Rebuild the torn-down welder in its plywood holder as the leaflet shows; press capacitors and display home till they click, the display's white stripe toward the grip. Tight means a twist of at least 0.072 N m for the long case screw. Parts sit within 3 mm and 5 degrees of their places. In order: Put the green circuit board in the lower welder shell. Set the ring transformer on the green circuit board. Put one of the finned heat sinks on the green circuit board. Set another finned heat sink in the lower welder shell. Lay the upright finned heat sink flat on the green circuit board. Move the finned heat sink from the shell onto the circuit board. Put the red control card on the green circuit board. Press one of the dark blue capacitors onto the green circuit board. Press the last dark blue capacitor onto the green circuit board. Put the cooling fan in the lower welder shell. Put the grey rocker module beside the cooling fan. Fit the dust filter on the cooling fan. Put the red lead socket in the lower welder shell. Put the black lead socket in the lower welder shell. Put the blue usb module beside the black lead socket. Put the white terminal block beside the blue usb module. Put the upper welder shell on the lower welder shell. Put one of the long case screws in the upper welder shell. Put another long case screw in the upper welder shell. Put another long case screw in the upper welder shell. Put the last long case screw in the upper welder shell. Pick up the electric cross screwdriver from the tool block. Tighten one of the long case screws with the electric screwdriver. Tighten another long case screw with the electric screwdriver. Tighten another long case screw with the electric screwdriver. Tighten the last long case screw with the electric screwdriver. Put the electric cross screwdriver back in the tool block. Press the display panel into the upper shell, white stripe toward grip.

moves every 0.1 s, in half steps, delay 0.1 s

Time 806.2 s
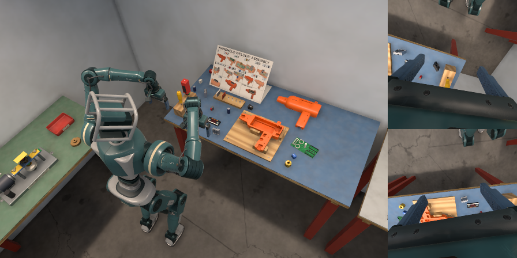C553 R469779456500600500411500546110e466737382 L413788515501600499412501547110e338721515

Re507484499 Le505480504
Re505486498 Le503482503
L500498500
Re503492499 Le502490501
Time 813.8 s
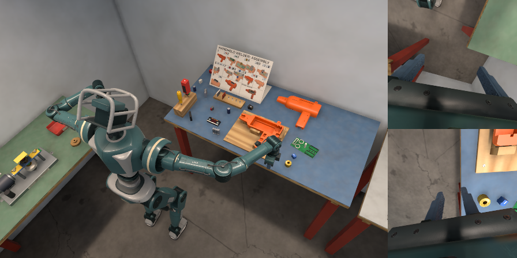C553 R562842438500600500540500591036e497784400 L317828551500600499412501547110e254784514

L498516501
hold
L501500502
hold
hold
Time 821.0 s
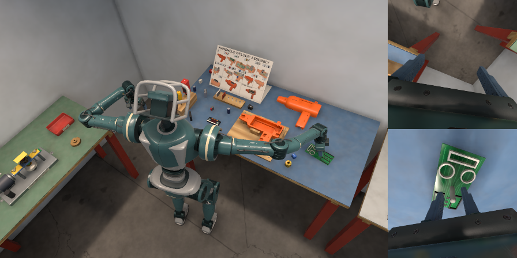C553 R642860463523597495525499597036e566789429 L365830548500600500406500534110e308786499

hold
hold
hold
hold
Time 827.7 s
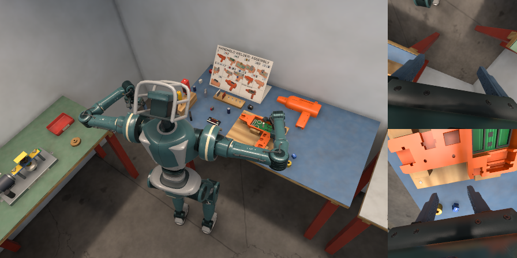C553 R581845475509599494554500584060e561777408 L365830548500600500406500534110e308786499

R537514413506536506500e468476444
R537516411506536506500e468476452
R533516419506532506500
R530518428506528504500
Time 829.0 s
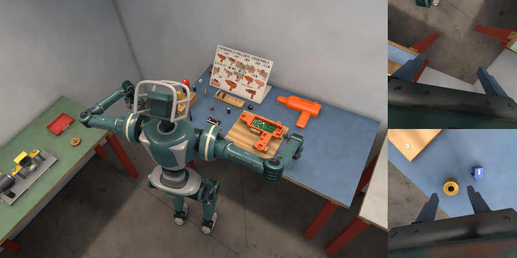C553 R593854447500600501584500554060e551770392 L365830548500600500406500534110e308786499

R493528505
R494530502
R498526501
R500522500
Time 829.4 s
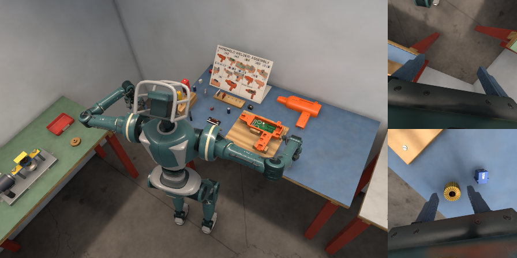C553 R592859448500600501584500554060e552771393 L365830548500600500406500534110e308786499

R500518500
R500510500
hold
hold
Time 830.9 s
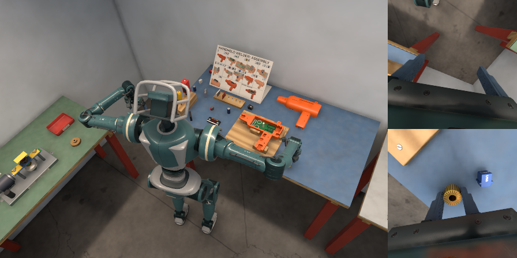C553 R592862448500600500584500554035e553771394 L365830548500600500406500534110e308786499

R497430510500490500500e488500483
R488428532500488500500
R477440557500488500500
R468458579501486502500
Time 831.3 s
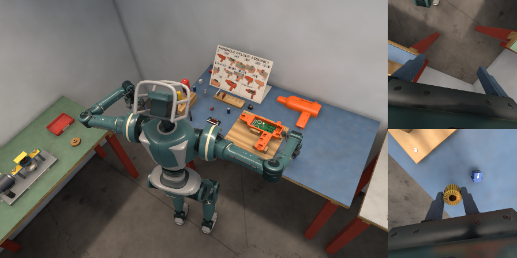C553 R591849451500600501581500558035e551771391 L365830548500600500406500534110e308786499

R463474589501484502500
R463484595500486500500
R462488596500486500500
R462488596500486500500
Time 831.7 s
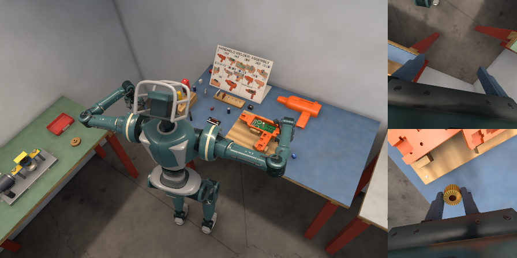C553 R584842466500600501575500566035e557774400 L365830548500600500406500534110e308786499

R462488596500484500500
R462486596500484500500
R461488594500486500500
R460488597502486499500
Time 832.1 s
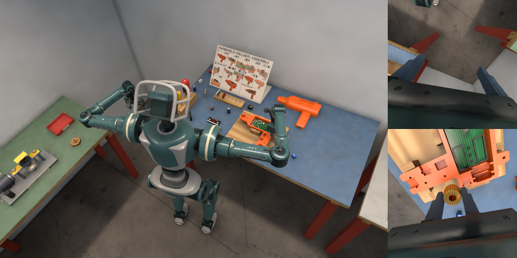C553 R575839489500600500566500575035e564780415 L365830548500600500406500534110e308786499

R461492594503486501500
R467498581500488500500
R474506564500490500500e503510563
R484516539500492500500
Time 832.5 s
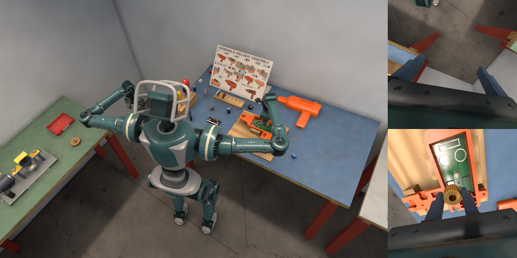C553 R567838509500600500558500581035e567786434 L365830548500600500406500534110e308786499

R496520514502494499500
R500516500
R499504498
hold
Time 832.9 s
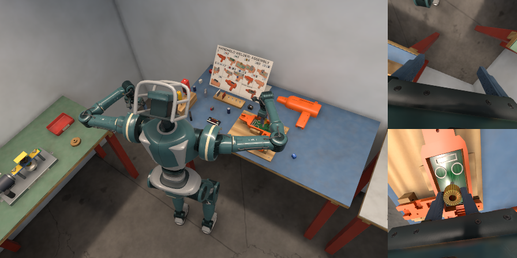C553 R565841514500600501555500584035e567787439 L365830548500600500406500534110e308786499

hold
hold
R500504500
R500508500
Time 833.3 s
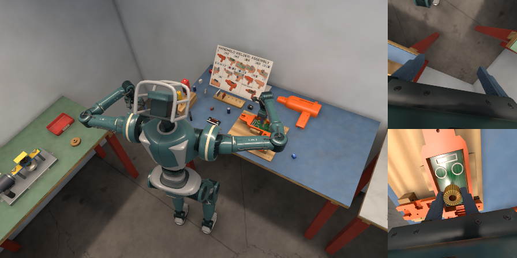C553 R565841514500600501555500584035e567787438 L365830548500600500406500534110e308786499

R500510500
R500508500
R499508498
R499510498
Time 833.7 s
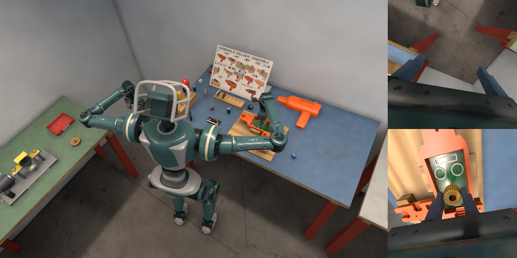C553 R565843514500600501555500584035e567788439 L365830548500600500406500534110e308786499

R500516500
R500522500
R500524500
R500524500
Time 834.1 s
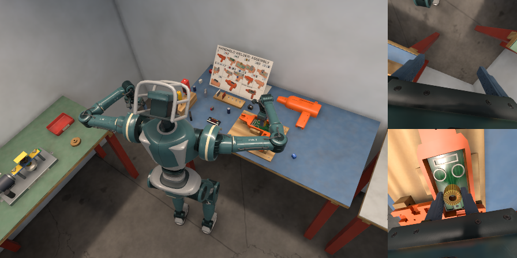C553 R565847514500600501555500584035e567788439 L365830548500600500406500534110e308786499

R500524500
R500524500
R500520500
R500514500
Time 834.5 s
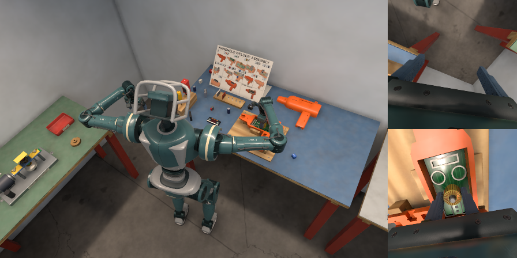C553 R565853514500600501555500584035e567790439 L365830548500600500406500534110e308786499

R500506500
R500504500
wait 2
R500504500501500502514
hold
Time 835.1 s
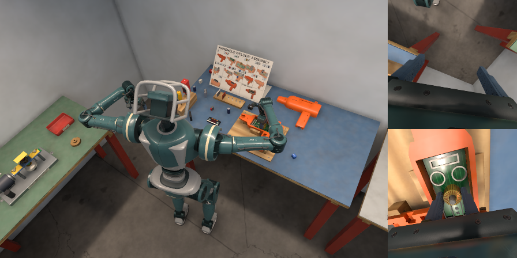C553 R565853514500600501555500584035e567790439 L364831548500600500406500534110e308786499

hold
R500502500500500500500
R500494500
R500482500
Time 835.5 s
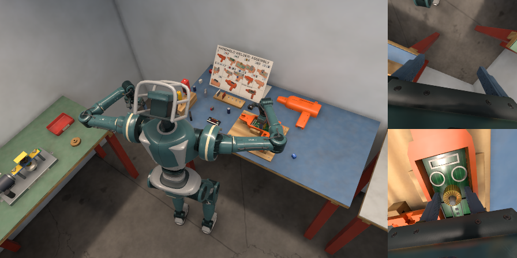C553 R565854514499600501555500584049e567790439 L364830548500600500406500534110e308786499

R499464503
R498446507
R492442524500498500521
R482450553500492500500
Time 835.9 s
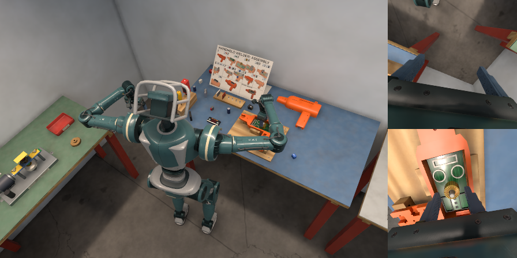C553 R565847514499600501555500584049e567789439 L365830548500600500406500534110e308786499

R476466576498488501500
R471482586498486501500
R470490591500484500500
R471496593501484497500
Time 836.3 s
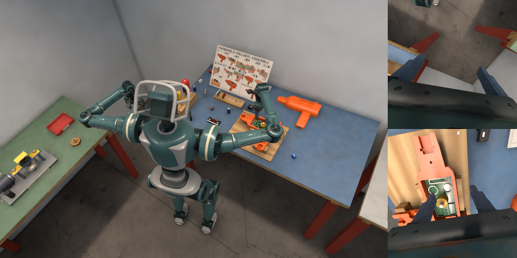C553 R560839531499600500547501588070e565790454 L365830548500600500406500534110e308786499

R473502586499486498500
R476508572500488500500
R483514548502490499500
R493522522502494499500
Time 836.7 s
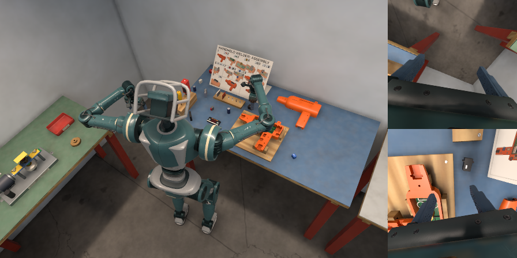C553 R554839548499600500538501593070e558791472 L364831548500600500406500534110e308786499

R499520504502496499500
hold
R500502500500500500500
hold
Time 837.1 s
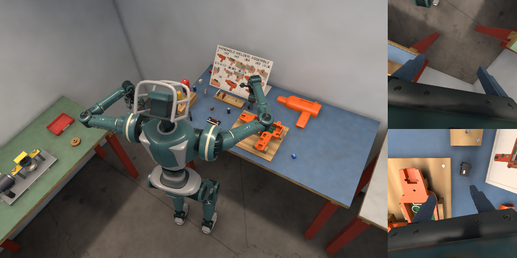C553 R554842550500600500535500594070e557792475 L365830548500600500406500534110e308786499

hold
B500502501
B501505504
B502510508
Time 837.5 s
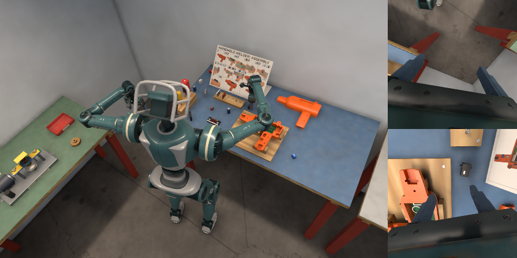C553 R553842550499600500535500594070e556792475 L364830548500600500406500534110e307786499

B504516512
B505522516
B506526520
B506530523
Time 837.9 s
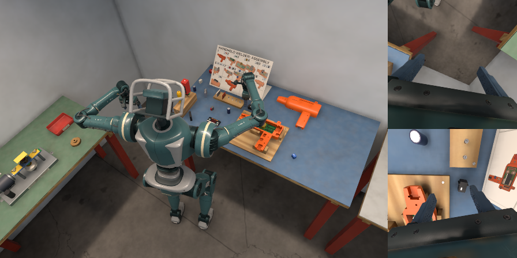C553 R542842559499600500532500595070e550792482 L353830549500600500405500530110e300786498

B507532525
B508535526
B508537527
B508537528
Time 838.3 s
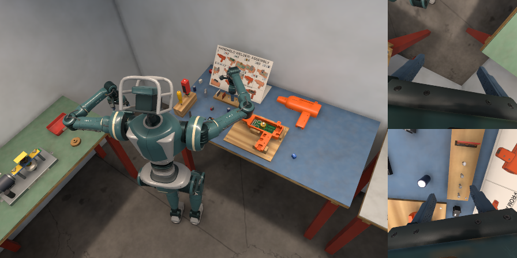C553 R524842572499600500525500597070e535792498 L336830550500600500403500524110e285786496

B508536528
B507535527
B507533525
B506530523
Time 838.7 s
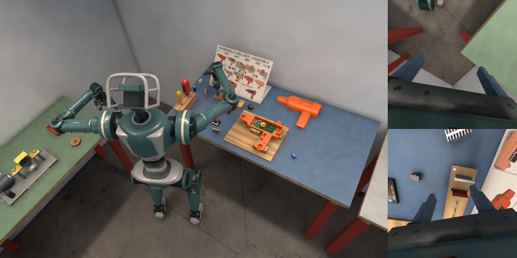C553 R496842590500600500516500599070e516792515 L311831550500600500401500514110e267786491

B506527521
B505522517
B504518514
B503512510
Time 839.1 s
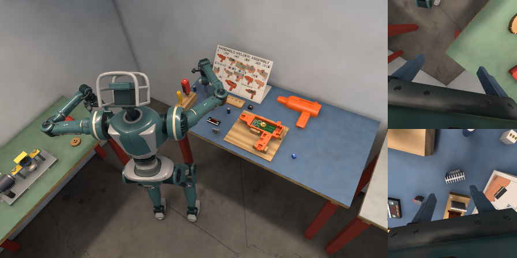C553 R479842598500600500511500599070e501792526 L297831549500600500400500509110e254786487

B502507505
hold
hold
hold
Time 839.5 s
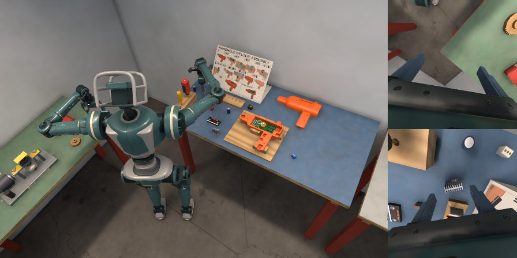C553 R473842601500600500509500600070e496792529 L292831548500600500400500507110e250786486

hold
hold
R504518500
R508536501500498500500
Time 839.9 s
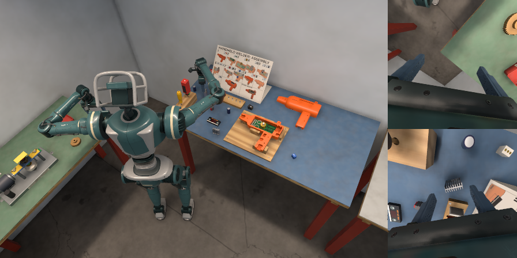C553 R474843601499600500509500600070e497792529 L292830548500600500400500507110e250786486

R510536501
R506526502
R504522500
R500522500
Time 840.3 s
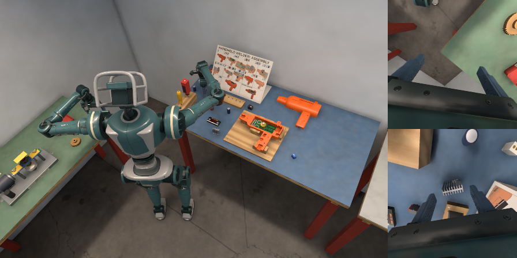C553 R475850601499600500508500600070e496795529 L292830548500600500400500507110e250786486

R500526500
R500528500
R500526500
R500520500
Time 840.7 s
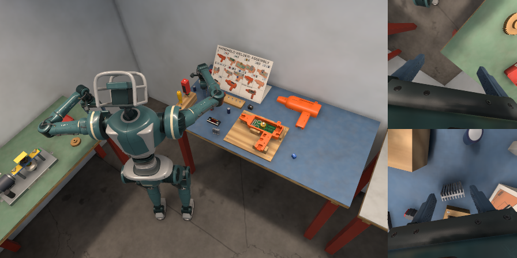C553 R475855601499600500508500600070e496797529 L292830548500600500400500507110e250786486

R500512500
hold
R500500500
R500498500500500500460
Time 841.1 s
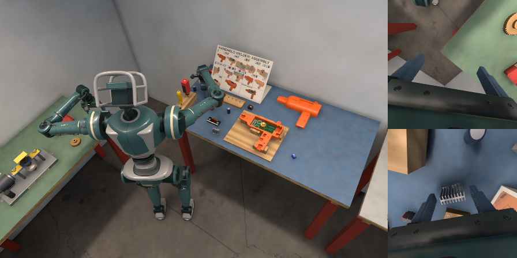C553 R475857601499600500508500600070e496798529 L292830548500600500400500507110e250786486

R500498500500500500460
R500500500500500500460
R500500500500500500460
R500500500500500500460
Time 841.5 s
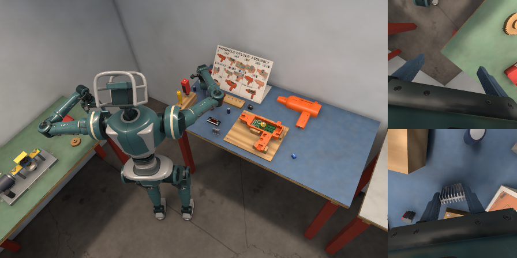C553 R475857601499600500508500600046e496798529 L292830548500600500400500507110e250786486

R500500500500500500490
R500500500500500500490
R500500500500500500490
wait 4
R500486500
R500470500500502500500
R502446498500512500500
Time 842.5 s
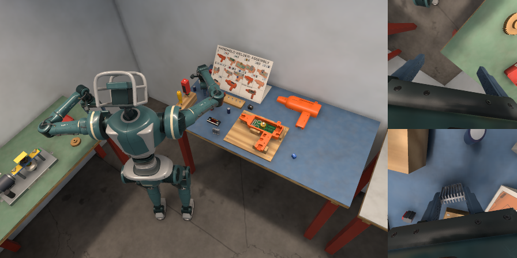C553 R475856601499600500508500600045e496797529 L292830548500600500400500507110e250786486

R508430493500524500500
R527432478500532500500
R548446461500534500500
R567462448500536500500
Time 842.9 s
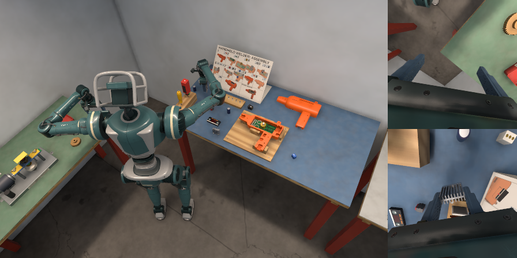C553 R478843599500600500523500597045e499793527 L292831548500600500400500507110e250786486

R574476439500536500500
R576488437498536500500
R578492435498538500500
R578494435500538500500
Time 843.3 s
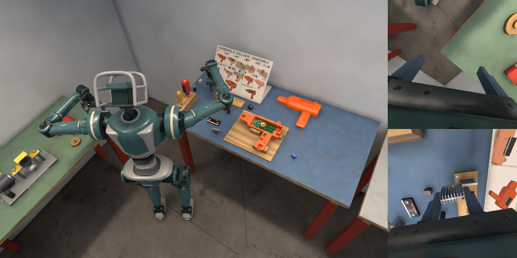C553 R493837587500600501549500587045e509790513 L292830548500600500400500507110e250786486

R578492435500538500500
R576490437500536500500
R578492437500536500500
R578492437500538500500
